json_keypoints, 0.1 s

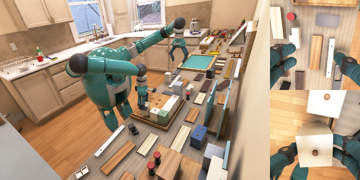R 429 -14 114, 1 0 -100, 47 -88 0, 43, tips 0 -30 145, 12 30 146, -12 30 146. L 403 361 281, 0 -1 -100, -97 -24 0, 58, tips 0 38 145, 12 -37 147, -12 -37 146. Base. Camera 966 -454 639, -70 50 -51, 64 76 -13
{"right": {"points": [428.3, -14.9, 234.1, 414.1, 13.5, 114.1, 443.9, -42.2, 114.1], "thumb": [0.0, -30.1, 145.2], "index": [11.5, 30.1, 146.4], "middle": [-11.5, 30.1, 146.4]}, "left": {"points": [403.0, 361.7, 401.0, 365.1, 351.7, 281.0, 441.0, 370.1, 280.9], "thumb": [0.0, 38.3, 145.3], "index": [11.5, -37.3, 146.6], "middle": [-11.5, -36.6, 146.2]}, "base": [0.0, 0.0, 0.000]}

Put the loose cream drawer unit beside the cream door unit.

{"right": {"points": [435.8, -15.8, 233.1, 429.4, 7.5, 113.1, 443.6, -38.4, 113.1], "thumb": [0.0, -19.0, 142.2], "index": [11.5, 21.1, 144.4], "middle": [-11.5, 21.1, 144.4]}, "left": {"points": [403.3, 361.7, 400.0, 365.0, 351.7, 280.1, 441.3, 370.2, 279.9], "thumb": [0.0, 38.2, 145.3], "middle": [-11.5, -36.8, 146.3]}, "base": [-0.2, -0.1, 0.000]}
